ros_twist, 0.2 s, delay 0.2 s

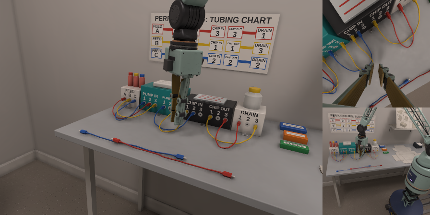R 619 -408 69, 1 -1 -100, -76 64 -2, 19. Base. Camera 358 259 343, 42 -85 -32, -89 -46 6

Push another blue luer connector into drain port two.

twist: {linear: {x: -0.110, y: 0.192, z: -0.026}, angular: {x: 0.00, y: -0.01, z: -1.25}}
gripper: {position: 0.019}
cmd_vel: {linear: {x: 0.000, y: 0.000}, angular: {z: 0.00}}
